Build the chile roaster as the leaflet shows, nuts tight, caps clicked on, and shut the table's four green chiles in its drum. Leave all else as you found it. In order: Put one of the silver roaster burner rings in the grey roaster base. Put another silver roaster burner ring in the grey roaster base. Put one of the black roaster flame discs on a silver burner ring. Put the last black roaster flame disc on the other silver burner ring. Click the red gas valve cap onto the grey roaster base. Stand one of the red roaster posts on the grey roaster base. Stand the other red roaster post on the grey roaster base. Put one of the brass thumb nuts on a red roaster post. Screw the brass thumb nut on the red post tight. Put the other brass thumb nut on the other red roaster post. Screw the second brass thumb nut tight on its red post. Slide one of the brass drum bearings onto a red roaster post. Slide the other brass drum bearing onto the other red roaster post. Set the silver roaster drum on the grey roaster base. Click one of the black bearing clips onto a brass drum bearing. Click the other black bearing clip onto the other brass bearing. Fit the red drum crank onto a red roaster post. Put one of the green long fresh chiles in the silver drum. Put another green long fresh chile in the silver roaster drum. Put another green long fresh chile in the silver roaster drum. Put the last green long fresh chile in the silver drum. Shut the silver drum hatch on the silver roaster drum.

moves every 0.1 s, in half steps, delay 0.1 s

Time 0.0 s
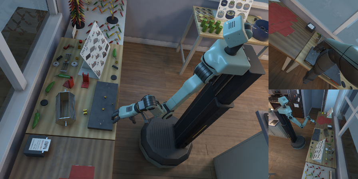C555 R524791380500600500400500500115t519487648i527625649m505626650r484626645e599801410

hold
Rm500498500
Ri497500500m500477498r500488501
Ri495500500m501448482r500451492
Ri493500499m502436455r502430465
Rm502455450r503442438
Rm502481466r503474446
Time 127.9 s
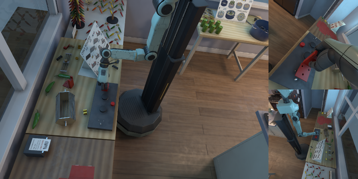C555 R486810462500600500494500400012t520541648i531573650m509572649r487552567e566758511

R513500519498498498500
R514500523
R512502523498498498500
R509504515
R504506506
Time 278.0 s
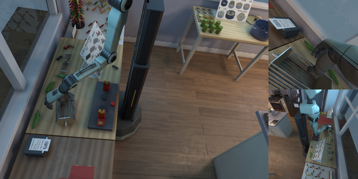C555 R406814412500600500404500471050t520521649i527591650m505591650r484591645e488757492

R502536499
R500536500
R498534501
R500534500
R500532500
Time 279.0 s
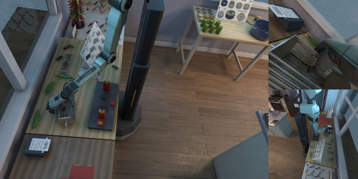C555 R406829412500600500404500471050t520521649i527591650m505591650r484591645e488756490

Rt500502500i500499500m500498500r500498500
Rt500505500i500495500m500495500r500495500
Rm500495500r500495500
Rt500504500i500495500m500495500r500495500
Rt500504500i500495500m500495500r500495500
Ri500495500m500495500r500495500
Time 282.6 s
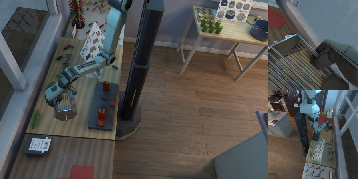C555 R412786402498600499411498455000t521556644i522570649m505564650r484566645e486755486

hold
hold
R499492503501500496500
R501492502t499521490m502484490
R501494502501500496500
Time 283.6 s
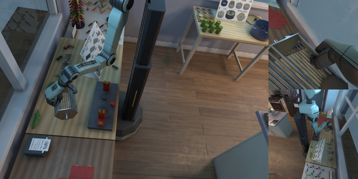C555 R414784403500600500410500456000t522555645i526569649m511565651r484566645e489755485

Rt498520491i500476489 B459501469
Rt498520491m505484490 B453501467
R501492502 B448502463
Rt498521491i495478490 B445502459
B442502458
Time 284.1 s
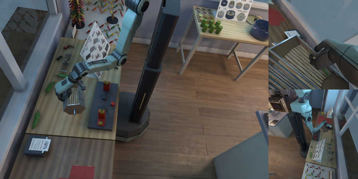C555 R426783414500600500406500467000t521554645i532569650m501564650r484566645e510755487

B439503457
Rt498520491i498475489m505483489 B438503455
B438503457
B439502458
R500494500502500496500 B442502460
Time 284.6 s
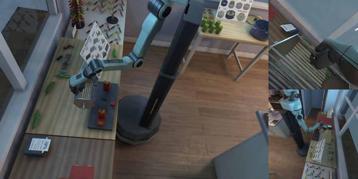C555 R445783428499600499401499483000t520555645i528570650m503564650r484565645e540755486

B445502460
B449502463
Rt498519492m503482489 B454502467
R500494500 B460501472
B467501477
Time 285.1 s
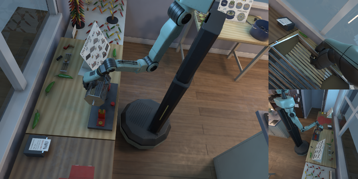C555 R464783437500600500400500498000t520555645i528570650m504564650r484565645e566755480

B474501482
R497496500 B481501487
Rt499519492i499475488m504481488 B489500493
hold
hold
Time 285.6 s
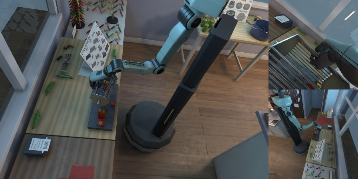C555 R473783439500600500400500504000t519554645i527570650m503564650r484565645e577755476

R499494501498500496500i505473488
R501494501
hold
hold
hold
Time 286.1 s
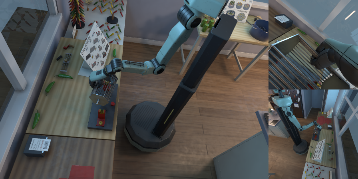C555 R473783439500600500400500504000t519554645i523569649m506564650r484565645e577755476

hold
R505492488500492497500
R509492478500486497500
R507504483500490497500
R504518493
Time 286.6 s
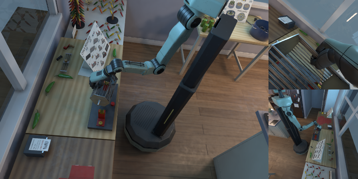C555 R473783437500600500400500499000t519554645i523569649m506564650r484565645e577755476

R503514500
R502502501i503473487r500495498
hold
hold
Ri500474488m501481487
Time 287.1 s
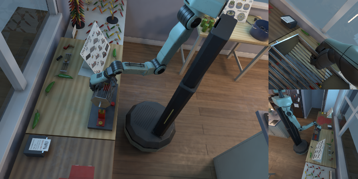C555 R474787436500600500400500498000t519554645i526569649m506564650r483565645e578755476

hold
Ri499475489
Rt500520491i497477490
Ri499476489
Ri500474487
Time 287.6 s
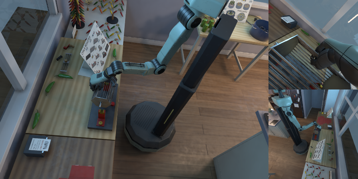C555 R474787436500600500400500498000t518554645i526570650m503563650r483565645e579755476

R502494501i493480491r501494497
Rt502522491i491483493r502491496
R500498500500496497500i495479490r502493497
R500504500500490497500i496476489r501495498
R500510500497486497500
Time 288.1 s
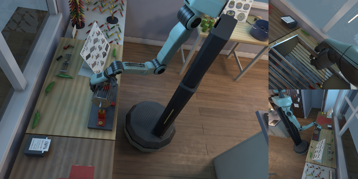C555 R474787436500600500400500496000t518553645i529570650m503563650r484565645e579755476

R500512500497484497500i500474488
R500516500497488497500i504472487
R500522500
R500524500500498497500i500475488m503481487
R500522500i498477489
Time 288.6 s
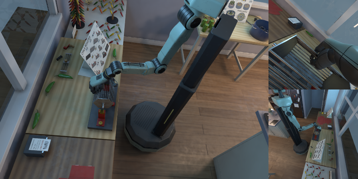C555 R473793435500600498401499486000t520553645i528569649m503564650r484566645e580756478

R502522501
R503520503
R502514501i496478490
hold
R503496500
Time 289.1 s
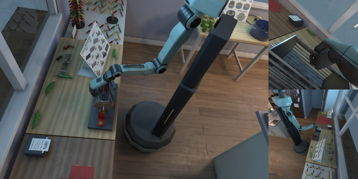C555 R473800435500600498401499485000t521553646i530569649m507564650r483566645e581756478

Ri498476489r501494497
hold
hold
R500494500
hold
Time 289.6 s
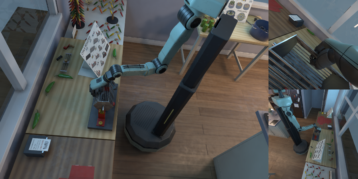C555 R473801435500600498401499485000t521553646i529569649m507564650r484566645e582756478

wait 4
R502492501
hold
hold
hold
R503500500505506497500
R501506498510512498500
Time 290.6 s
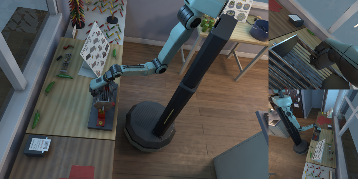C555 R473801435500600498401499486000t521553646i529569649m507564650r484566645e582756478

R500502497508510497500
R501496498
R502498501503500497500i497477489m500480486
R503504503505500497500
R503504503i501475488r501495498
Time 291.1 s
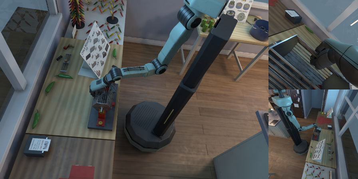C555 R473803435500600504400500491000t520554645i522569649m506564650r484565645e581756477

R500502500i504472487r500497499
R500502500
R501502498i502473487m502480486
R501500496i499476489r501496498
R501498493
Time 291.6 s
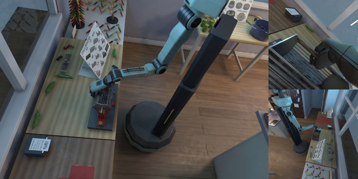C555 R474806435500600505400500491000t521553645i528569649m505564650r483565645e581756477

R500498494498500499500
R501502498497500497500i501475488
R500506500495500496500
R500506500494502498500
R503504500t499521491i498477490
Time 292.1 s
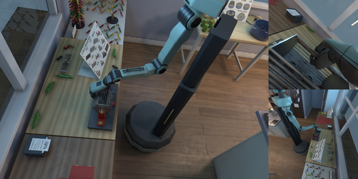C555 R473808435500600502400500491000t521553645i529569649m505564650r484566645e581756477

R503502500
R502498501500500497500
R500498503i499476489
hold
hold
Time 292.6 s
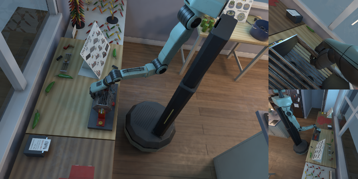C555 R473809435499600500400499491000t521553646i528569650m505564650r484565645e582756478

Ri495480491
hold
hold
R502496501i496478490
R502496501
hold
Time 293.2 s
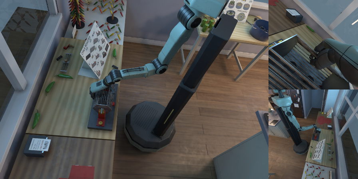C555 R473809435500600500400500491000t520553646i530569650m505564650r484565645e582756478

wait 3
R502494501t500518492i497480491m501484490r500496498
R502498501500500500500t500508497i498492497m501492495r500498499
Rt500499500i499500500m501500500r501500500
Ri500501500m502501500r500501500
Rt500499500m501500499r500501500
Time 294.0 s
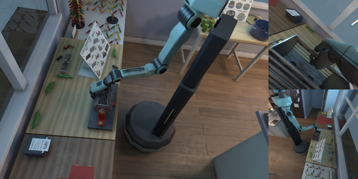C555 R473809435499600500400499491000t521553646i530571650m504565651r484566645e582756478

Rt500499500i500499499m501500499
Rt500498500i500501499m501501499r500502500
Rt499492501i500505500m500506499r500507500
Rt499483502i499510500m500512499r500511500
Rt499479503i497512500m500516499r500512500
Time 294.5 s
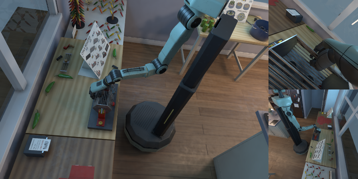C555 R474809435500600500400500491008t520546646i530575650m505571650r484572645e582756478

Rt500483502i498511500m500513500r500512500
Rt500487501i498510500m500510500r500511500
Rt500491500i499508500m500507500r500509500
Rt500495500i499504500
Ri500500501
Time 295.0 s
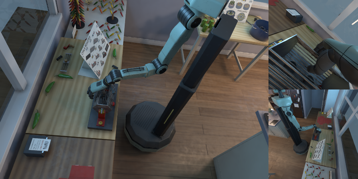C555 R474809435500600500400500491047t520524649i527591650m505589650r484589645e582756478

Ri500498500r500501500
hold
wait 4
R500478500
R500454500
R500442500
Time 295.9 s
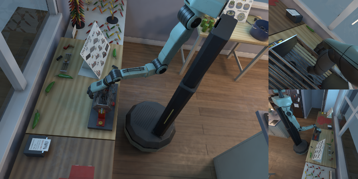C555 R474807435500600500400500491050t520522649i527590650m505591650r484591645e582756478

R500438500
R500434500
R498436499
R498444499
R500456500
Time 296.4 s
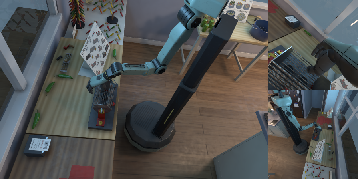C555 R474790435500600500400500491050t520522649i527590650m505591650r484591645e579755477

R500476500
hold
R500498500
hold
hold
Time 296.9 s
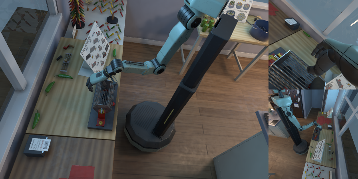C555 R474784435500600500400500491050t520522649i527590650m505591650r484591645e577755476

Rt499496501i499505501m500495498r500499500
Rt499486502i497517502m501477485r500485495
Rt500475501i495525501m502468466r502462471
Rt501473498i494524498m502470449r503460448
Rt501480497i496517496m502485463r503478450
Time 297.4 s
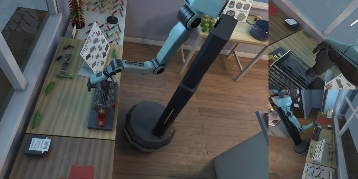C555 R474784435500600500400500491067t519502651i523613652m506561623r484560626e577755476

Rr501494470
Ri499504499m500499493r500501487
Rm500500494r500500493
hold
Rr500500498
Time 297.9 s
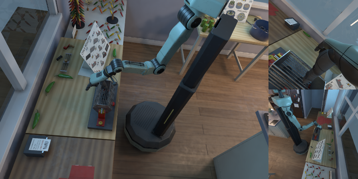C555 R474784435500600500400500491083t520487648i520625648m508552592r486548582e577755476

R502500504t500506501i500498500
R506494521503502500500t500509501i500495501
R510488543507506501500t500511501i500493502
R513484573510508501500t500511500i500491501
R516486597513510501500t500511500i500490501
